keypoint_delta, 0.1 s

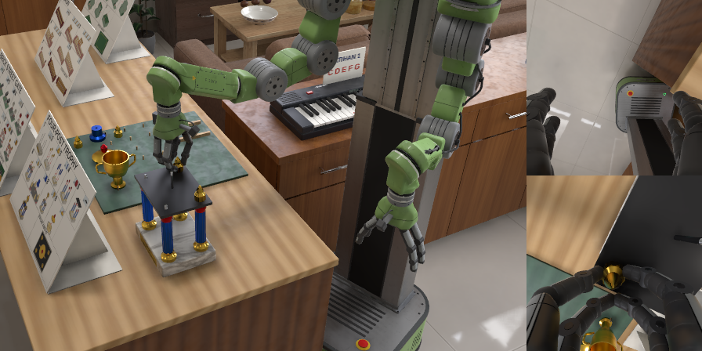R -195 984 1436, 3 100 -2, -54 1 -84, 18, tips 18 -18 146, 18 16 145, -18 5 145, -18 -5 145. L 347 1048 1195, 0 100 0, -78 0 63, 126, tips 18 74 147, 18 -74 147, -18 -74 147, -18 74 147. Base. Camera 1956, 2 58 82, 100 -4 0

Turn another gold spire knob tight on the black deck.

R499499504492499484504499512t500525488i500467481m500467477r500533477 L500500500 B500500500
